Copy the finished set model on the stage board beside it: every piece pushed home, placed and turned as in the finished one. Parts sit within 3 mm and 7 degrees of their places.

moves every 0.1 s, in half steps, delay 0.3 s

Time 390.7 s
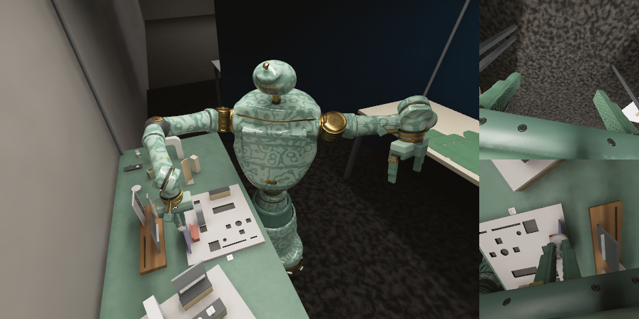C539 R449670383499600498404499471010e418612449 L634638393511597477592499539110e673621449

R587576567e505532484
R587576567
R587578567
R584576563
R578578557
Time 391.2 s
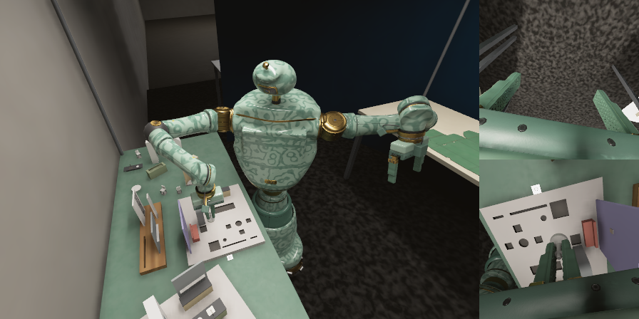C539 R473689401499600499404499471010e418620446 L634638393511597477592499539110e673621449

R564574550
R541564534
R521550517
R508536508
R502522502
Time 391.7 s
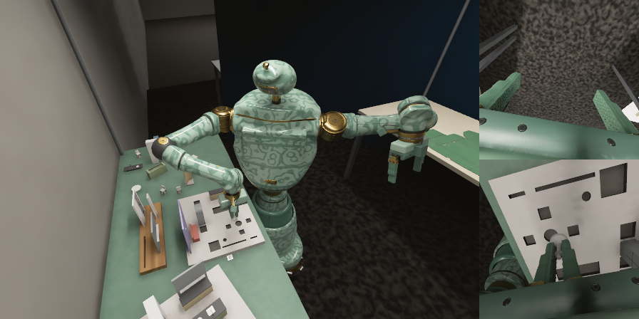C539 R490707413499600499404499471010e426633437 L634638392511597477592499539110e673621449

R500510500
R500502500500502500500
hold
R500498500500500500500
R500500500502500500500
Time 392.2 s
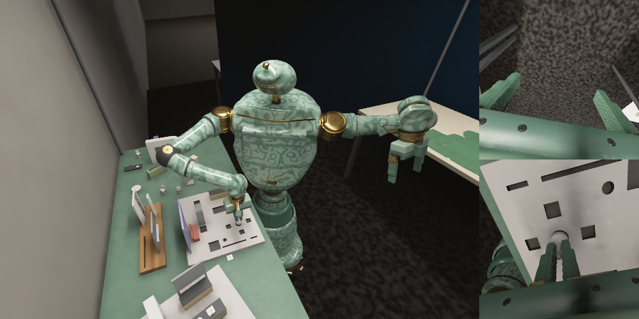C539 R492715415500600499404500472009e427637436 L634638392511597477592499539110e673621449

R498500500508500502500
R498502502514500503500
R498504500514500503500
R498506500
R498508502
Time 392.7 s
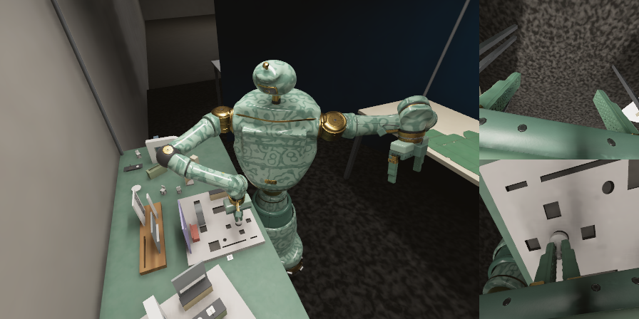C539 R492715415499600503404500472009e428636435 L634638393511597477592499539110e673621449

R498510502500500500500
R500512500
R502514500
R500512500
R500510500
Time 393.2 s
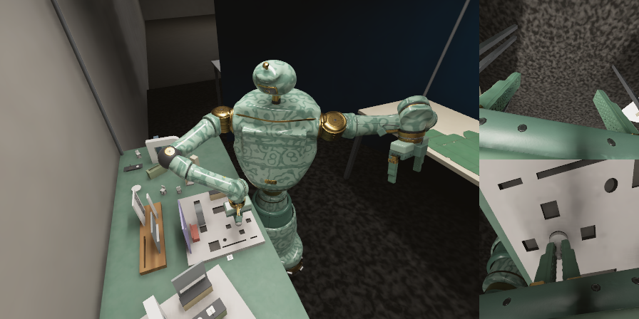C539 R491717415498600508404500472009e429638434 L634638393511597477592499539110e673621449

R500506502
hold
hold
R500504502502500500513
hold
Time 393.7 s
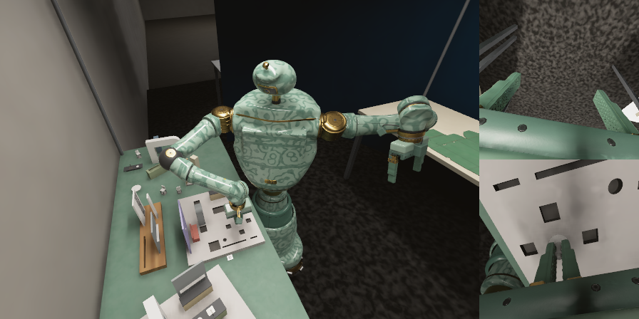C539 R491719415498600508404500472009e429639434 L634638393511597477592499539110e673621449

hold
R500500500
hold
hold
R500468500500500500514
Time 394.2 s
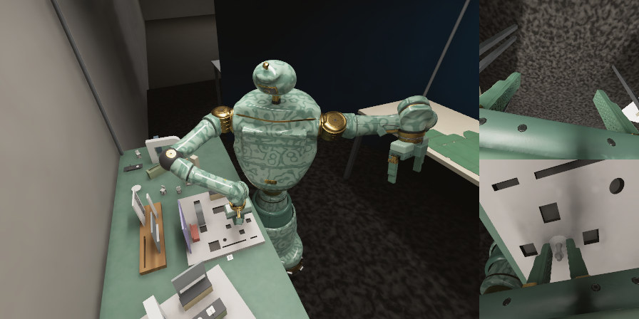C539 R491720415498600509404500472022e430639434 L634638392511597477592499539110e673621449

R496436500
R476414495
R452412490
R423412483498500500500
R403416478
R393420476498500500500
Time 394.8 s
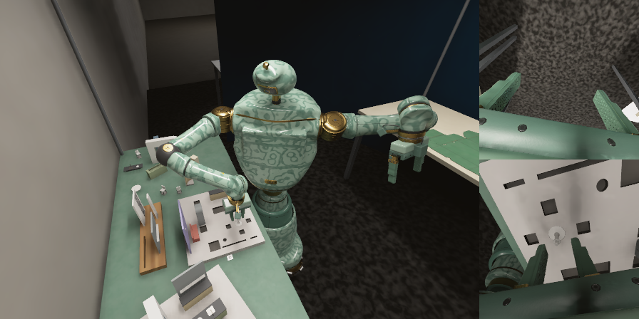C539 R488706414498600508404500472036e424629438 L634638392511597477592499539110e673621449

R391422474498500500500
R389424472496500500500
R389428474496500500500
R383438472496500500500
R377454471496498500500
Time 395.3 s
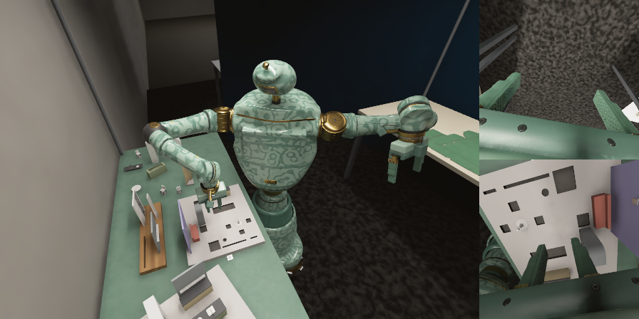C539 R462684408499600505404500472036e412617457 L634638393511597477592499539110e673621449

R371478469496498500500
R371500469496500500500e493500520
R373516471496500502500
R383524474496500502500
R409526481
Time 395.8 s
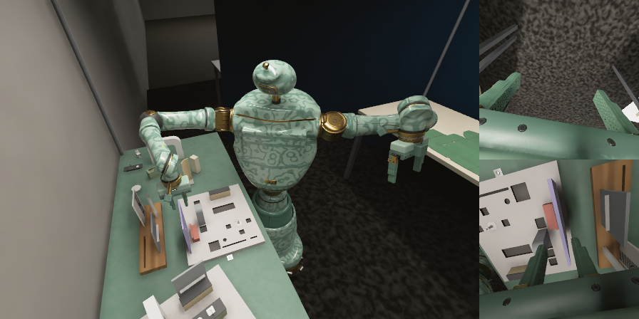C539 R430673401500600502404501471036e407614468 L634638393511597477592499539110e673621449

R435522486498500502500
R460516492
R480514497
R492508498
hold
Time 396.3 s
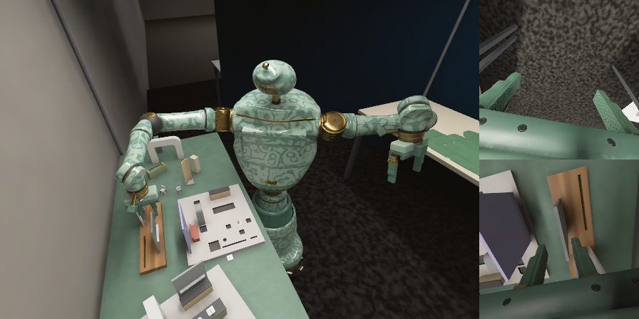C539 R406678395501600500404500471036e407617467 L634638392511597477592499539110e673621449

hold
hold
R504530502
R508560502498502500500
R506570502
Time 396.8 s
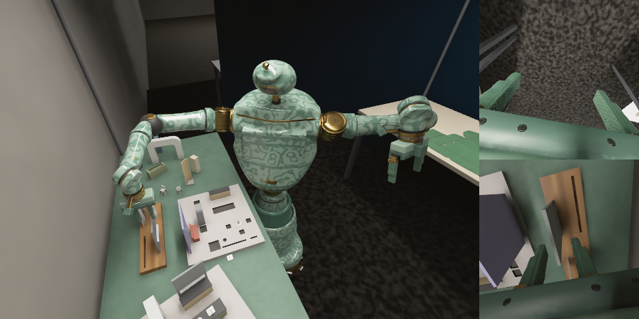C539 R404680395500600500404500471036e407618467 L634638392511597477592499539110e673621449

R504558500
R502542502
R500524502
R500510500
R500502500
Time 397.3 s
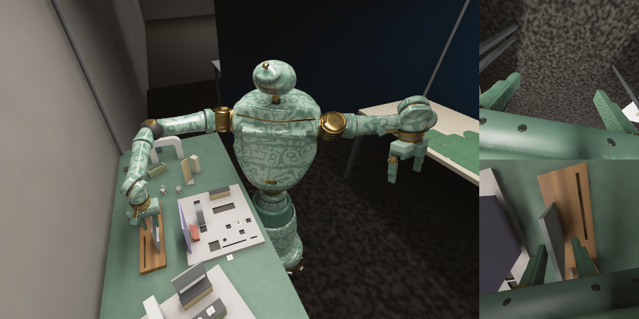C539 R406695395500600499404499472036e407624466 L634638392511597477592499539110e673621449

hold
R500500502500500500464
hold
hold
R500498500
hold
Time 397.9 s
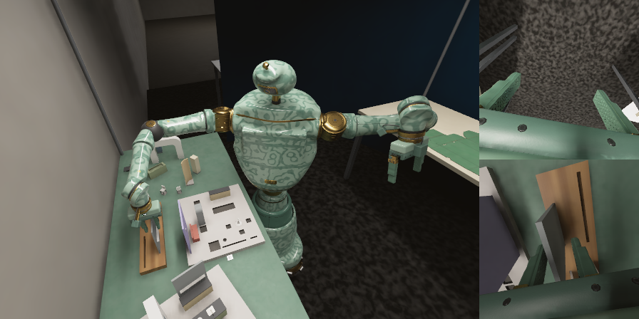C539 R405696395500600499404499472022e407625466 L634638393511597477592499539110e673621449

hold
hold
R500482502
R500464502
R500440500
R500418500
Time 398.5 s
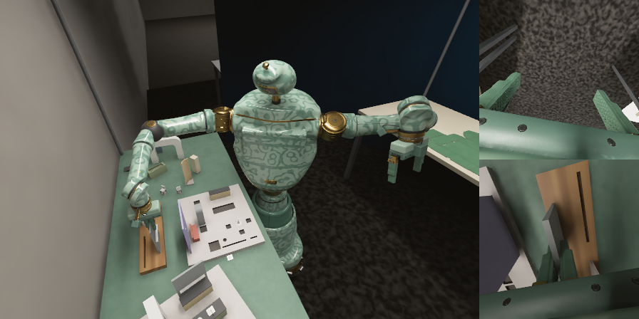C539 R405695395500600499404499472005e407624466 L634638392511597477592499539110e673621449

R502396500
R502384502
R502382502e512444500
R500394502
R500418500
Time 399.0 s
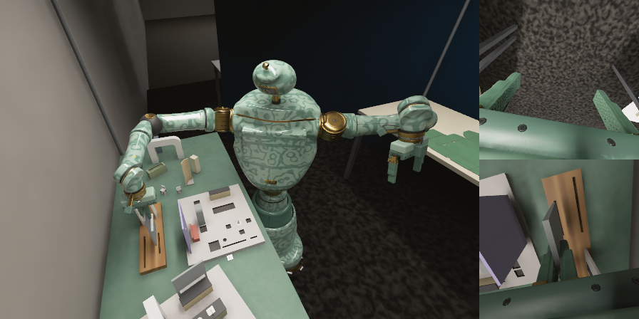C539 R406669395500600498404499472005e407615468 L634638392511597477592499539110e673621449

R500440500
R500462500
R500478500
R500490502
hold
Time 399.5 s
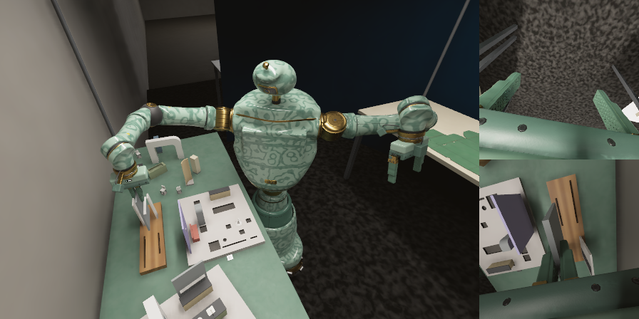C539 R406652395500600499404500472005e410606468 L634638392511597477592499539110e673621449

hold
hold
B496500496
B485501485
B470503471
B457505458
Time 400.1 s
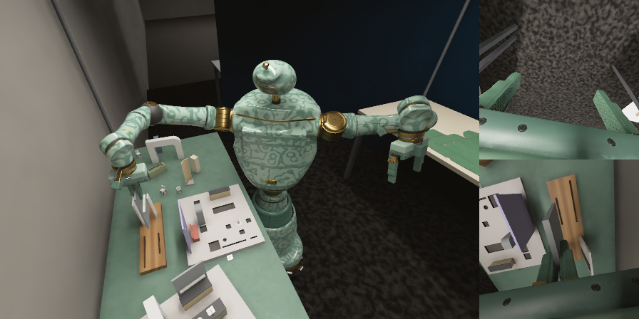C539 R406651396500600499404499472005e410605469 L634638392511597477592499539110e673621449

B449507449
B446507445
B448506448
B454506455
B468504468
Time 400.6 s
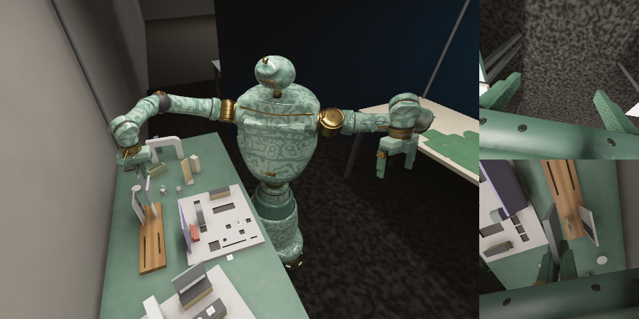C539 R400651440500600498401499487005e416605510 L626638401507597476597499524110e673621450

B483502483
hold
hold
hold
R502496504
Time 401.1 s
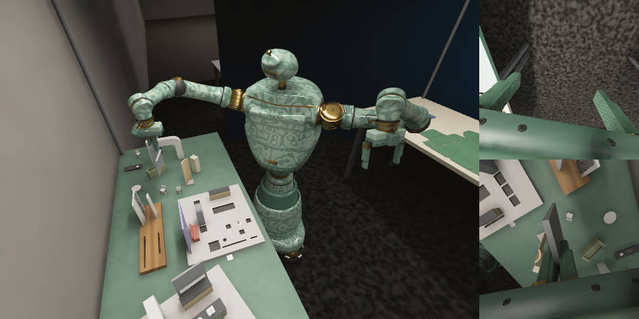C539 R401651468499600498400499497005e424605537 L621638407504597475599499515110e673621451

hold
hold
hold
hold
hold
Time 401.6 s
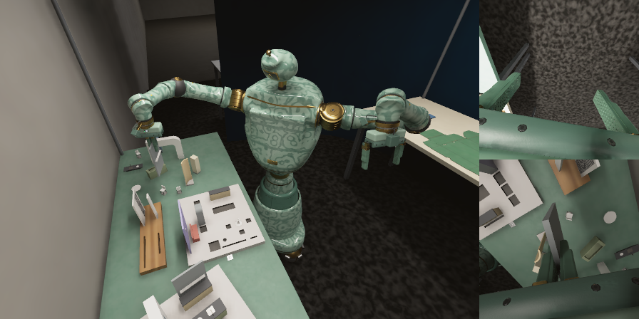C539 R401651468499600499400499497005e424605536 L621638406505597475599499515110e673621451

R532510501500510500500
R566522497500524500500
R598532496500544500500
R618540496500562498500
R622542495500574498500
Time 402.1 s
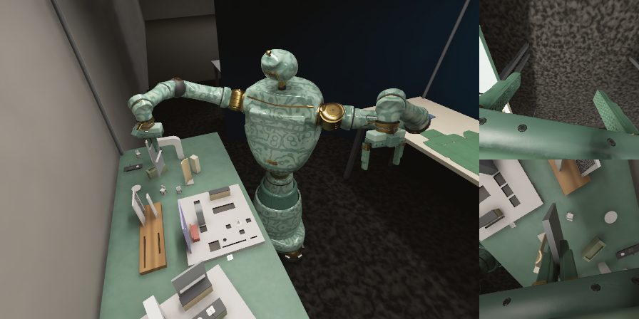C539 R405653467499600499400499503005e423607538 L621638406505597475599499515110e673621451

R618540496500578498500
R616540496500580498500
R616540496500580498500
R622544495500578498500
R622550495500570498500
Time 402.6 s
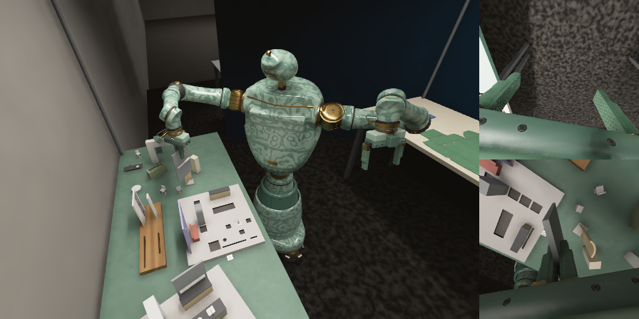C539 R438664465499600499424500565005e421612536 L621638406505597475599499515110e673621451

R604558496500552498500e510524440
R580564499500532498500
R544562500498514498500
R516558499
R502544500
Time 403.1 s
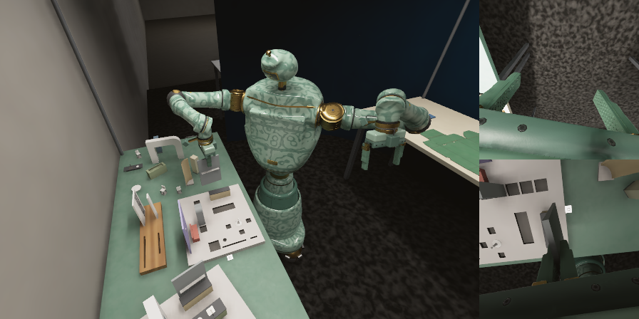C539 R464677464499600499467500594005e423619522 L621638406505597475599499515110e673621451

R500526500500500500500
R500510502
R500502502
hold
hold
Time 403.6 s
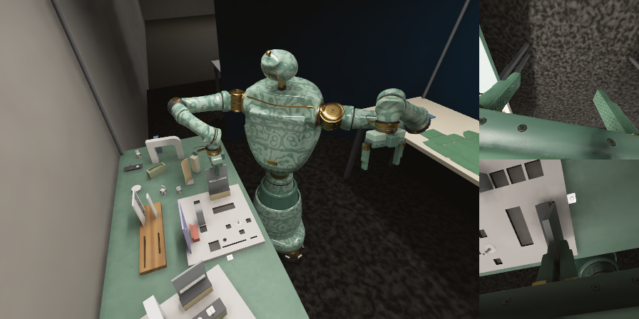C539 R468689464500600499471501596005e423624520 L621638406505597475599499515110e673621451

R500504496
R500510494500502500500
R500514496
R500514498
R500512500
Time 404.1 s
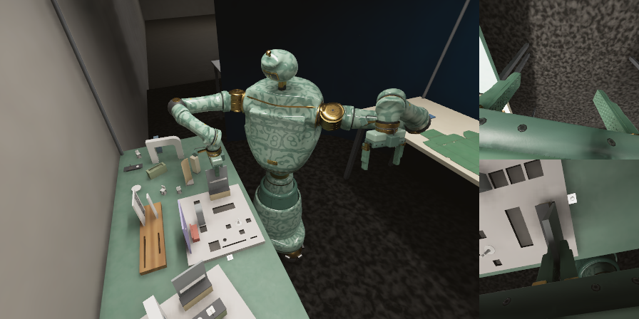C539 R468690463499600499471501596005e423625519 L621638406505597475599499515110e673621451

R500510502
R500512502
R502514500
R500512500
R500510500
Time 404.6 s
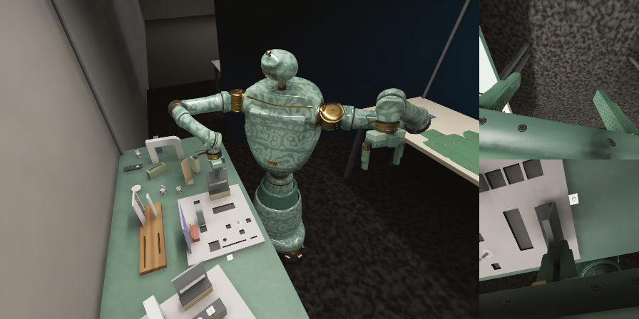C539 R467694463500600499471501596005e423627519 L621638406505597475599499515110e673621451

hold
hold
R500504500500500500500
hold
R500504502500500500510
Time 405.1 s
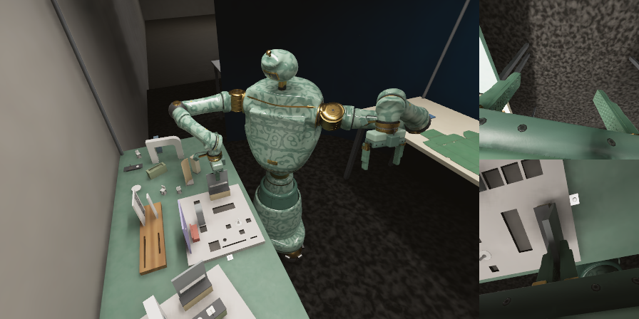C539 R468695463499600499471501596005e423628519 L621638406505597475599499515110e673621451

R500504502500500500506
hold
hold
hold
hold
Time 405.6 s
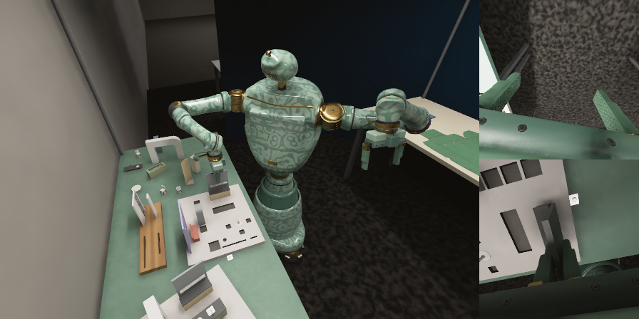C539 R468696463499600499471500596011e423628518 L621638406505597475599499515110e673621451

hold
R500500500
hold
hold
hold
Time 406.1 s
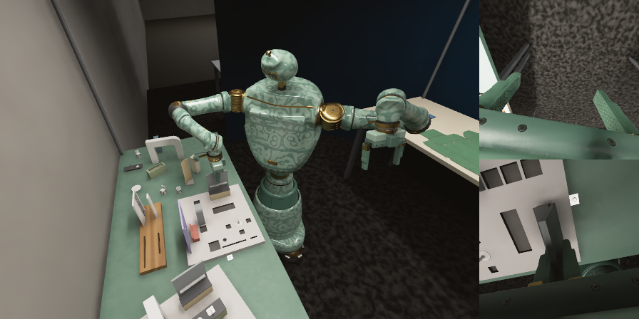C539 R468696463499600499471500596011e423628518 L621638406505597475599499515110e673621451

hold
hold
hold
hold
hold
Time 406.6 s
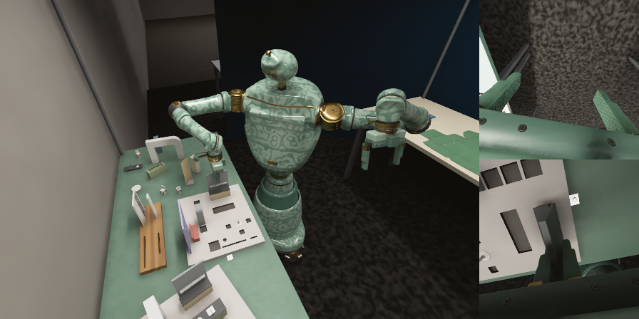C539 R468696463499600499471500596011e423628518 L621638406505597475599499515110e673621451

hold
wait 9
R500474500500500500511
R500448500
R500440502
R500446502
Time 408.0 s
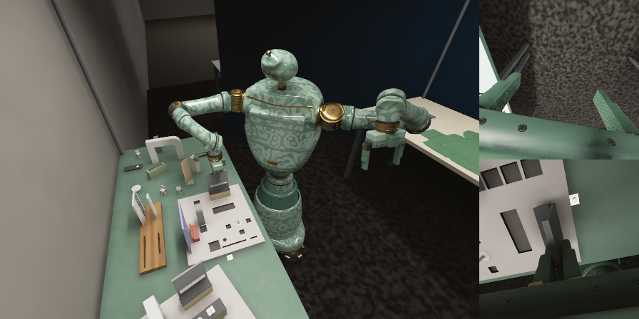C539 R468694463499600499471500596016e423627518 L621638406505597475599499515110e673621451

R500462500500500500500
R500478500
R500490500
hold
hold
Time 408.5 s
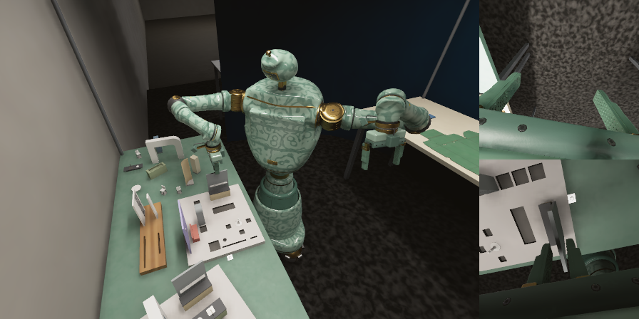C539 R468682463499600499471501596022e423621520 L621638406505597475599499515110e673621451

hold
R488482510500502500530
R471468523500506500500
R444474546500512500500
R420490567500520500500
R405500582500528500500
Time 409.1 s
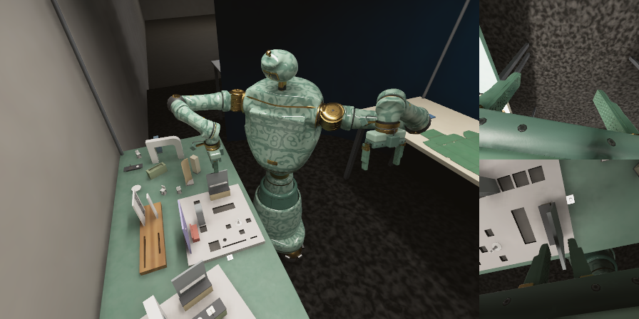C539 R465679465499600499473501596052e422620524 L621638406504597475599499515110e673621451

R401502586500534500500
R401502590502540500500
R403502592502546500500
R404502594502550502500
R408502596502550502500
